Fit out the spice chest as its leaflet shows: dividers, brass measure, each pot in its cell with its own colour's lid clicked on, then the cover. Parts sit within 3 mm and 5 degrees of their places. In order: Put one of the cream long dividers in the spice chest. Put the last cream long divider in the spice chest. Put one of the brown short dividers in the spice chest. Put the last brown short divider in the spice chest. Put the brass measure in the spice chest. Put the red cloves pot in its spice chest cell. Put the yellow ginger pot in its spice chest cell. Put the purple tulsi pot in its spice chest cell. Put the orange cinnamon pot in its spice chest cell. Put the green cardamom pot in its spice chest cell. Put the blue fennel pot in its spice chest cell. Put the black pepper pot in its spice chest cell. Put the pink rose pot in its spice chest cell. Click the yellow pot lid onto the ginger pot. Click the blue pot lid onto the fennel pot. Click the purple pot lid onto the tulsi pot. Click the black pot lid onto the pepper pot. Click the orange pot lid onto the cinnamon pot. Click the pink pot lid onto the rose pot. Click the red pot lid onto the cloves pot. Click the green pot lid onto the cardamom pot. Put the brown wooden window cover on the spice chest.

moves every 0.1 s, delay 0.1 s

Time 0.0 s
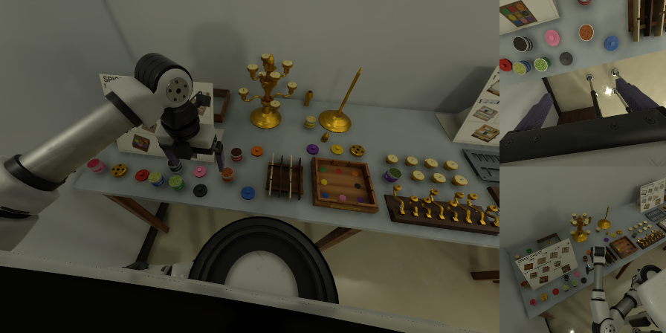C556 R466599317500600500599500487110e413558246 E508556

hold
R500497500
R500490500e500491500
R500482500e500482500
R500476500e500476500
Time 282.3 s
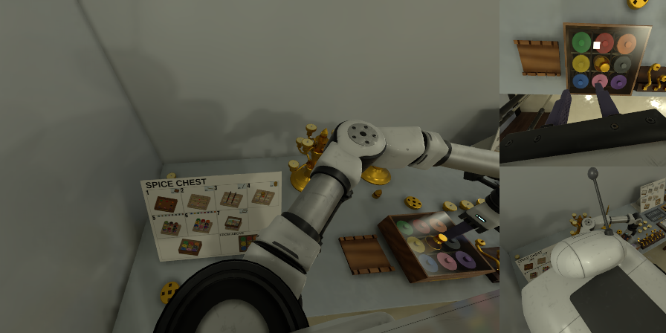C548 R639622302501600498594500534042e550563318 E488548

done
